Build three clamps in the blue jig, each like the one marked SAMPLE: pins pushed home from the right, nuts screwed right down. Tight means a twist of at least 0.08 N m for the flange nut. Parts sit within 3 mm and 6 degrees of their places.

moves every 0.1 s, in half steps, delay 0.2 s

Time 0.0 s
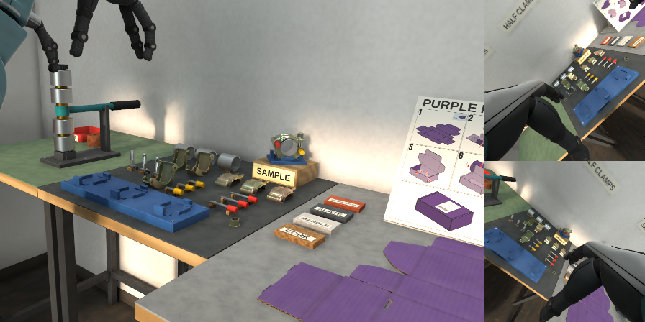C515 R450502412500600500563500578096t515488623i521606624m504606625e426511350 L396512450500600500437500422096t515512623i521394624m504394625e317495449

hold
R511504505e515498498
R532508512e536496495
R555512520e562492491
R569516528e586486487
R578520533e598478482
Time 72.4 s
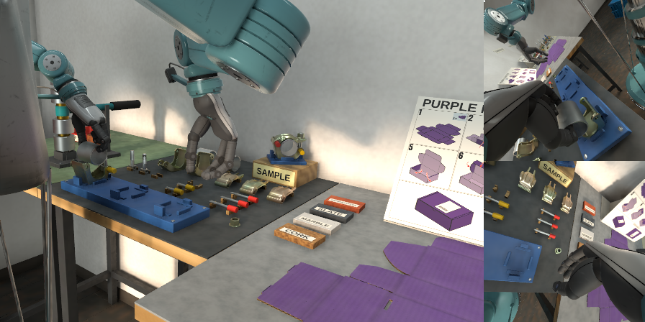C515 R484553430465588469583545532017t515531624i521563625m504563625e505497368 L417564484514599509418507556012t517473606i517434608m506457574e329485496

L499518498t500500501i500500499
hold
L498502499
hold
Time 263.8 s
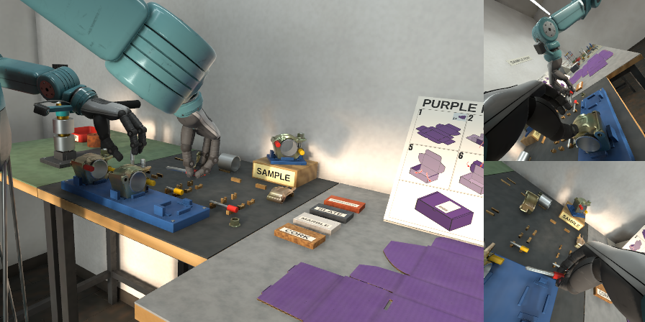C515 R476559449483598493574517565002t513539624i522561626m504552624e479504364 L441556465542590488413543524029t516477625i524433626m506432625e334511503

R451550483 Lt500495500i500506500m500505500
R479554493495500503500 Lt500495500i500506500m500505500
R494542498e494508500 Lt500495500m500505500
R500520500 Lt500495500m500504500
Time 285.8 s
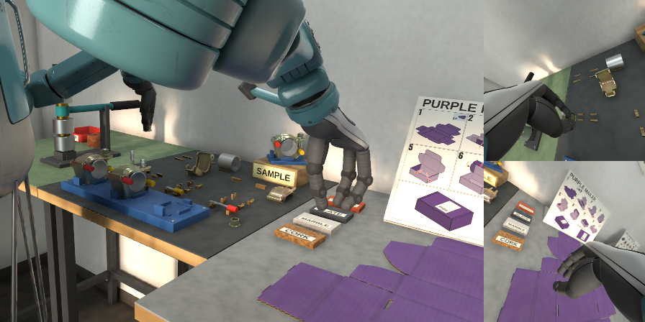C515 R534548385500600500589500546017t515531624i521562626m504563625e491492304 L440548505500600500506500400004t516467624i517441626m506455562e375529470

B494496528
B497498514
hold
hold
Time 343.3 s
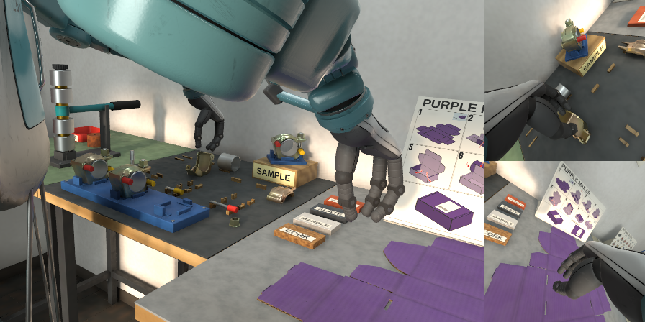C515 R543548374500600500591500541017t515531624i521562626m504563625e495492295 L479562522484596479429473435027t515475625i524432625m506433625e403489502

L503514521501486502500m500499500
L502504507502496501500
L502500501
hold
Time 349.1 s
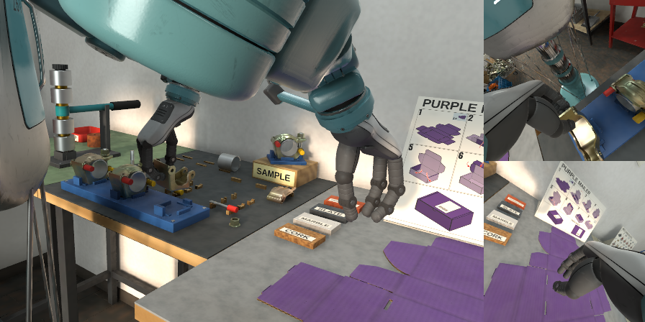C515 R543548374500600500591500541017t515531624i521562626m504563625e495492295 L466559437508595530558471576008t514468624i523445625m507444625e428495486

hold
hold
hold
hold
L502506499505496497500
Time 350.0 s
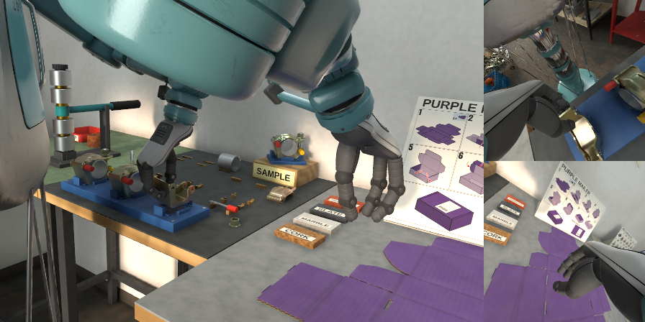C515 R543548374500600500591500541017t515531624i521562626m504563625e495492295 L466566437509593535555466577008t514468624i523445625m507444625e428498484

L500508500
hold
L501502498
L503500497
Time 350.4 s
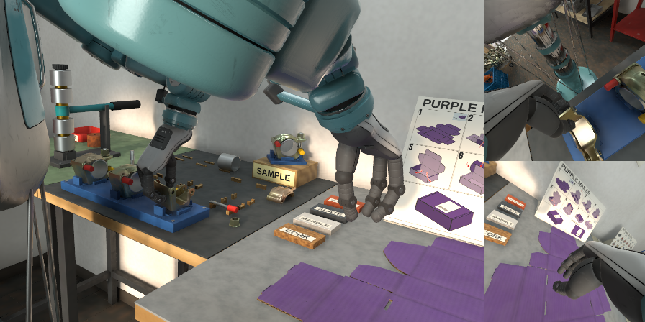C515 R543548374500600500591500541017t515531624i521562626m504563625e495492295 L466568437510593536554464577008t514468624i523445625m507444625e428499483

L505500495
hold
L500500500499500498500
L498500501494500492500
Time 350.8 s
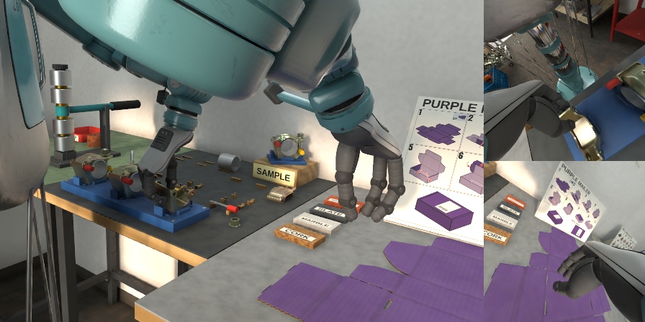C515 R543548374500600500591500541017t515531624i521562626m504563625e495492295 L467569436510593536554465577008t514468624i523445625m507444625e428500482

L495502503491502487500
L495504505489502485500
L495504505491500487500
L495504503494500492500
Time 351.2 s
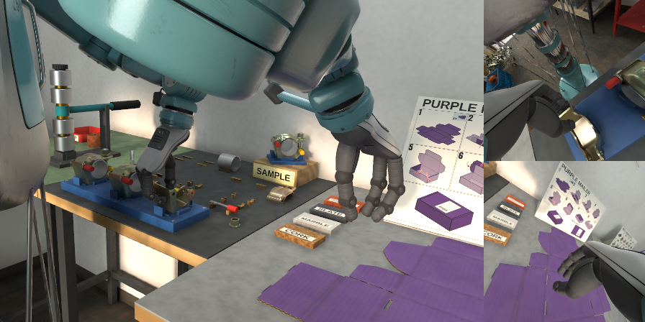C515 R543548374500600500591500541017t515531624i521562626m504563625e495492295 L466569437516594532552465578008t514468624i523445625m507444625e425500485

L498504501499500498500
hold
L500502500501500502500
hold
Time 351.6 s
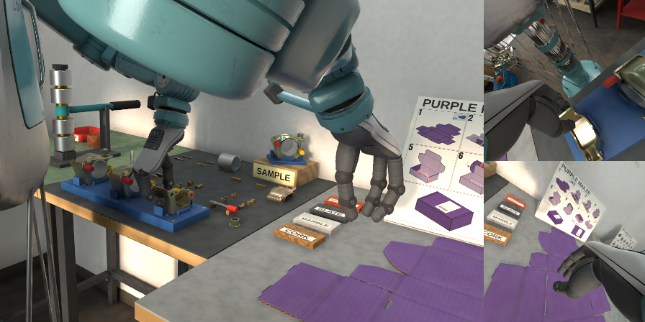C515 R543548374500600500591500541017t515531624i521562626m504563625e495492295 L465570437520594528550465579008t514468624i523445625m507444625e421500488

hold
hold
Lt501492498i499504499m499504498
Lt501500500i500501500m500501500
Lt500501500i500499500m500499500
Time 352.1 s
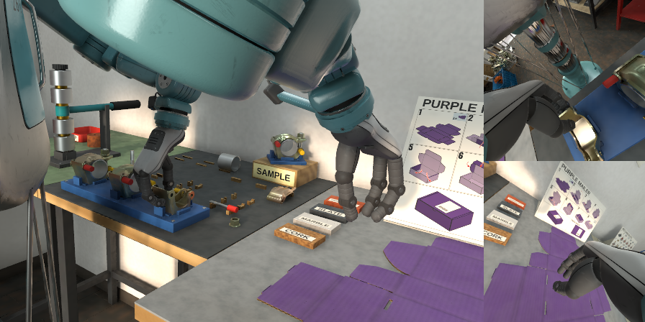C515 R543548374500600500591500541017t515531624i521562626m504563625e495492295 L465570437519594529550465579008t514468624i523445625m507444625e422500487

L500500500t500502500i500499500m500498500
Li500498500m500498500
Lt500502500i500498500m500497500
Lt500504500i500493500m500493500
Lt500503500
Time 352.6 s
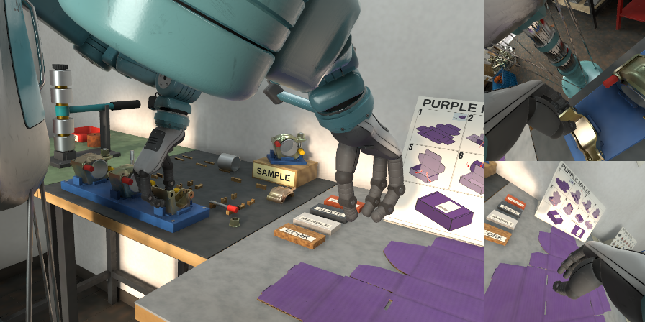C515 R543548374500600500591500541017t515531624i521562626m504563625e495492295 L465570437519594529550465579014t515471624i523442626m507441625e422500487

Lt501500500
hold
L497488497i500499500
L492468490t500499500
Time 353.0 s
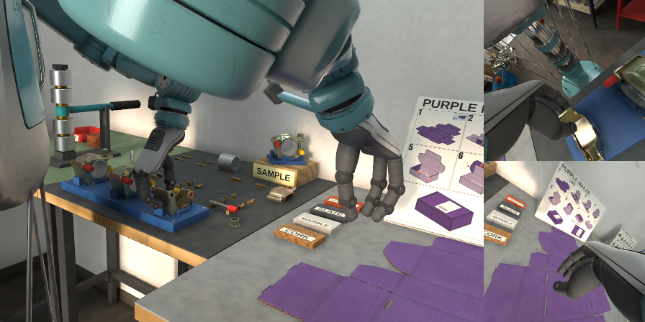C515 R543548374500600500591500541017t515531624i521562626m504563625e495492295 L465570437519594529550465579023t515473624i523436626m507435625e422500487

L493450488500496500500
L493442488498490499500
L498450493494474498500
L501470498488448497500e471492524
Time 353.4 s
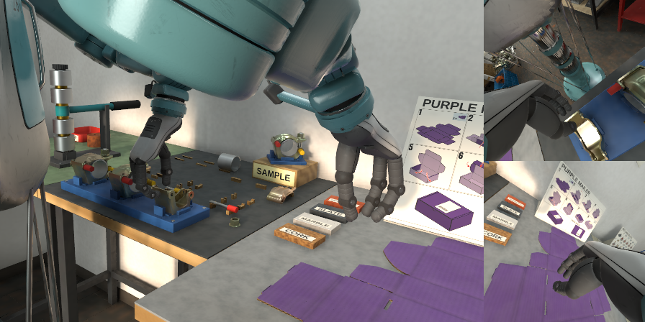C515 R543548374500600500591500541017t515531624i521562626m504563625e495492295 L464563435519594529549465580022t515472624i523435626m507434625e422499488

L502488501485430496500
L501494502485426494500
L501494502483424494500
L502492501483424494500
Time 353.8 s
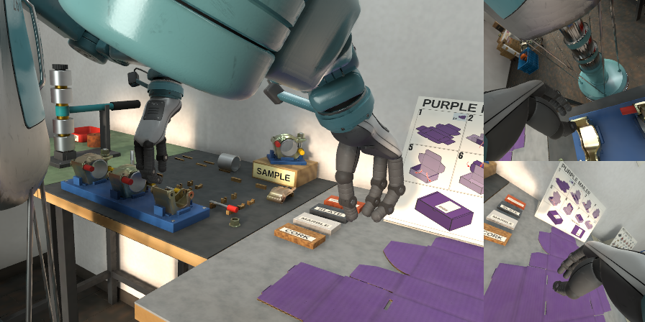C515 R543548374500600500591500541017t515531624i521562626m504563625e495492295 L464557435510596527513472595022t515472624i523435626m507434625e416497493

L501492502483424495500
L501492502483424495500
L501492502483424494500
L501492502483426494500
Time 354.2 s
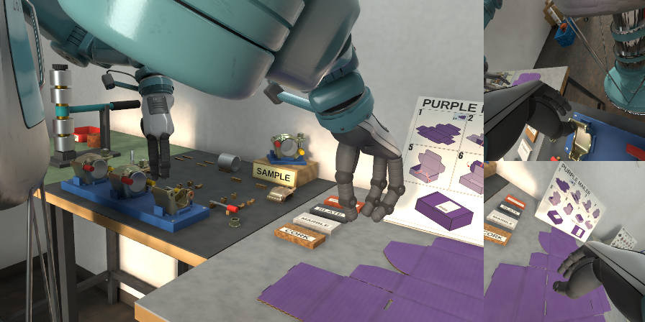C515 R543548374500600500591500541017t515531624i521562626m504563625e495492295 L464556435502598520466482592022t515472624i523435626m507434625e405499496

L499494502485428494500
L499494502485430496500
L499494502486438496500
L499496502491452496500
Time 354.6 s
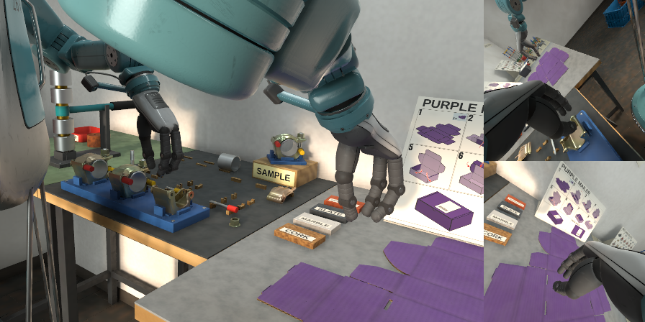C515 R543548374500600500591500541017t515531624i521562626m504563625e495492295 L464554435499600508422494562022t515472624i523435626m507434625e394503496

L500498500495472497500
L500500500498488499500
hold
hold
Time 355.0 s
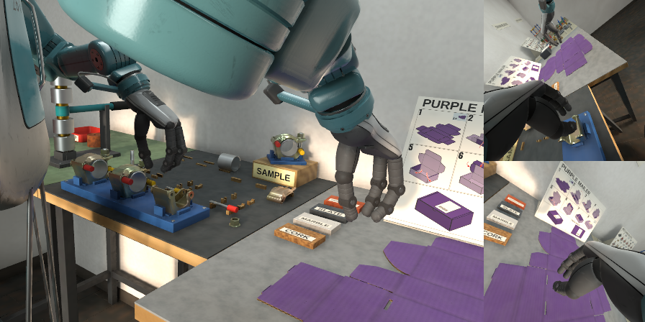C515 R543548374500600500591500541017t515531624i521562626m504563625e495492295 L464553435500600500405500531022t515472624i523435626m507434625e388508493

hold
hold
hold
L498500499
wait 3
B500500504
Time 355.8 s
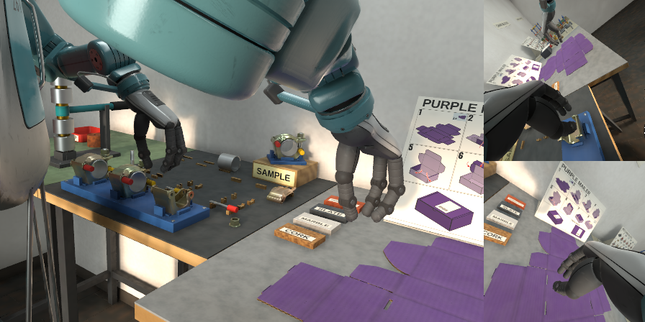C515 R543548374500600500591500541017t515531624i521562626m504563625e495492295 L464553435500600500405500530022t515472624i523435626m507434625e388508493

B499500514
B497500527
L500500500 B496500541
B496499553
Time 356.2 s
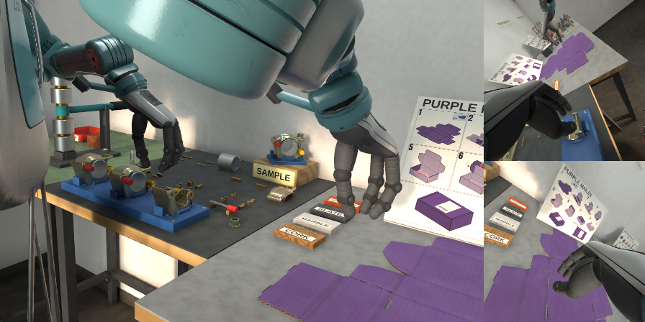C515 R542548378500600500590500544017t515531624i521562626m504563625e497492297 L462553436500600500404500528022t515472624i523435626m507434625e386508493

B495499562
B494499568
B494499570
B494499570
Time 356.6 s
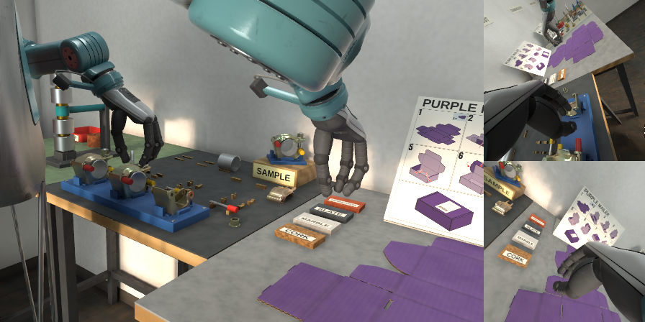C515 R538548402500600500581500559017t515531624i521562626m504563625e506492312 L449553445500600500401500511022t515472624i523435626m507434625e366508488

B495500566
B496500559
B496499550
B496499538
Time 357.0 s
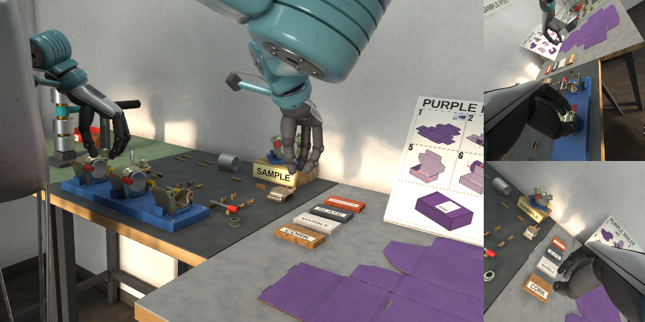C515 R527548429500600500567500575017t515531624i521562626m504563625e515492335 L431553452500600500401500489022t515472624i523435626m507434625e341508477

B498500524
B499500510
hold
hold
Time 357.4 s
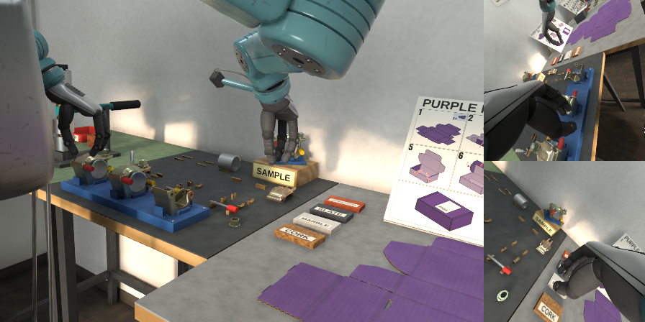C515 R520548441500600500559500581017t515531624i521562626m504563625e518492349 L421553454500600500402500479022t515472624i523435626m507434625e328508469

hold
hold
hold
Lt500501500i500498500
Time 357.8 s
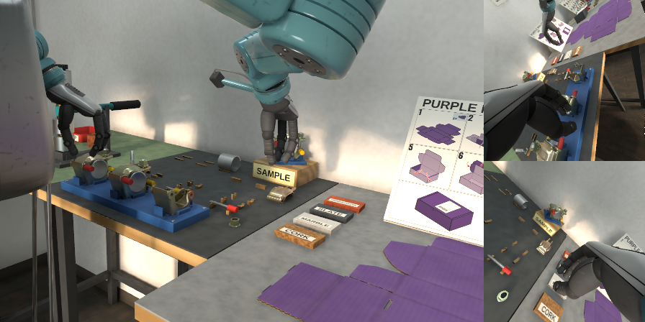C515 R520548441500600500559500581017t515531624i521562626m504563625e518492349 L422553454500600500402500479022t515472624i523435626m507434625e327508468

Lt500508502i500489502m499506496
Lt499522502i497476502m498518479
Lt500532500i494467499m499522462
Lt500532497i495471496m500514458
Li494482496m501504471
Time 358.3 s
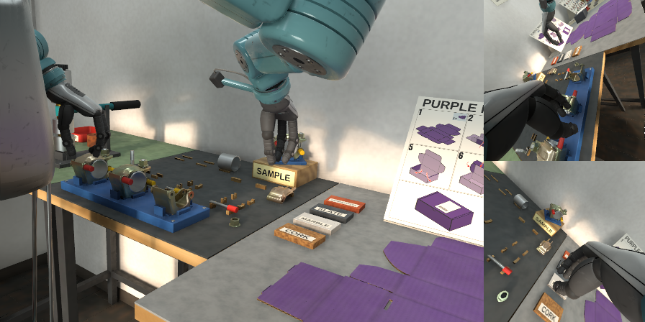C515 R520548441500600500559500581017t515531624i521562626m504563625e518492349 L422553454500600500402500479031t515480626i523424628m506442619e327508468

Lt500511498
Lm500500495
Lm500500498
L501500513t500490501i500505501
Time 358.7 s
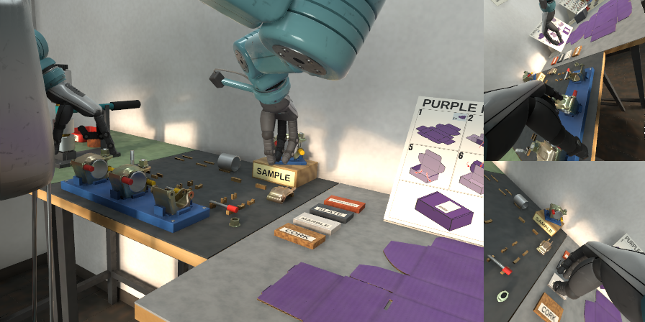C515 R520548441500600500559500581017t515531624i521562626m504563625e518492349 L422553454500600500402500479070t515511623i516394624m506456576e327508468

L503500538t500484502i500510502
L505500567t500485501i500511501
L508502591t500488500i500513501
L510502606t500489500i500512500
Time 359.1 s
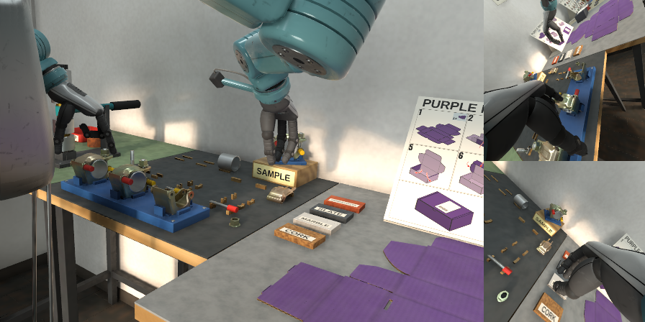C515 R520548441500600500559500581017t515531624i521562626m504563625e518492349 L422553458500600500402500479060t515503624i515399625m506456574e327507469

L510502612500498500500t500488500i500512500
L510500612t500487500i500511500
L509500610t500490500i500512500
L509500610t500491500i500512500
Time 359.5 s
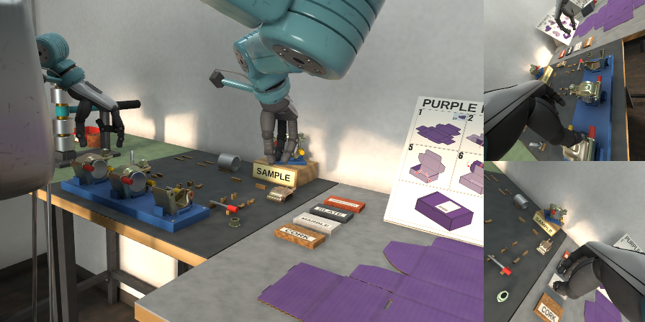C515 R520548441500600500559500581017t515531624i521562626m504563625e518492349 L424554479499600499402499479038t515489625i515415625m506456574e328501474

L511502610t500492500i500512500
L511502610t500498499i500504499
L511502610i500502500
L509512601502498501500t501500500i500502500
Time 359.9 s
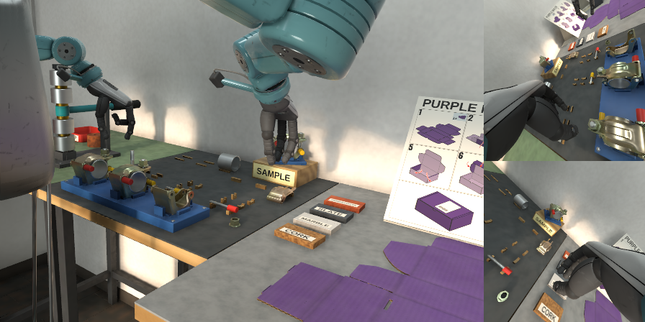C515 R520548441500600500559500581017t515531624i521562626m504563625e518492349 L426554503500600499402499479019t515477625i515429626m506456574e334498479

L505534584t501492499i501509499m500500498
L503550559t500500501i499501500m501500500
L501554529t499500500i500501500m500500501
L498544508t499501500i499498500m500500501
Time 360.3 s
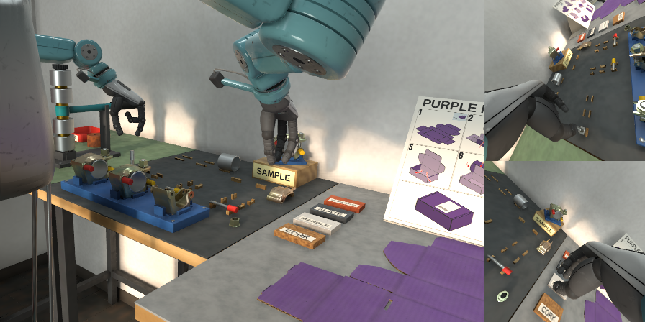C515 R520548441500600500559500581017t515531624i521562626m504563625e518492349 L428557523500600499402500478014t515475624i516433625m506456574e346497481

Lt500499500
hold
L500500500
hold
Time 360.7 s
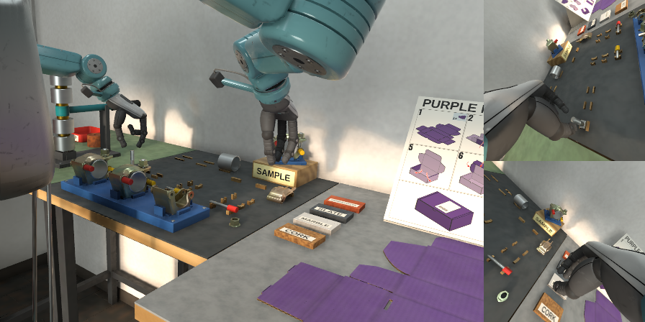C515 R520548441500600500559500581017t515531624i521562626m504563625e518492349 L428565527500600499402499478013t515474624i515434625m506456574e351500480

hold
hold
hold
L502500501
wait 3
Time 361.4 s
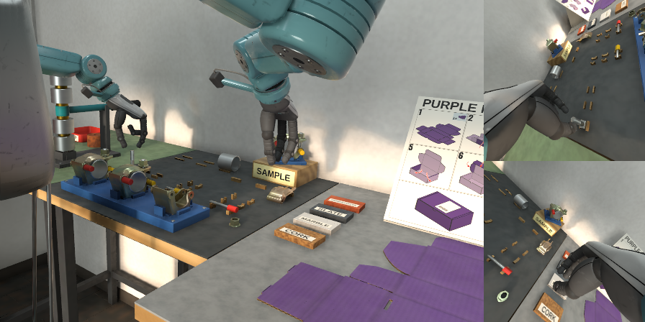C515 R520548441500600500559500581017t515531624i521562626m504563625e518492349 L428565527499600500403499478013t515473624i515434625m506456574e351500480

L499514502501506498500
L499530502501512498500
L500536500
L501528498
L500516500
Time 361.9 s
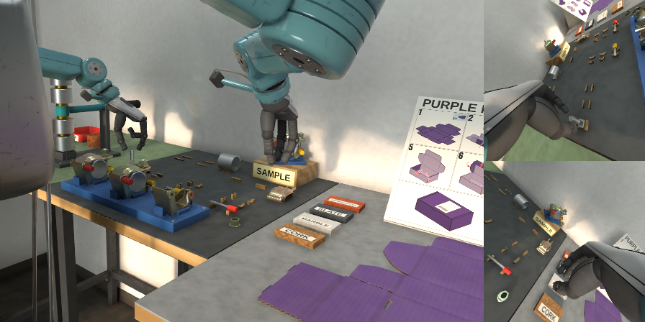C515 R520548441500600500559500581017t515531624i521562626m504563625e518492349 L428567527500600500402500481013t515473624i515434625m506456574e353501479

hold
L500502500
hold
hold
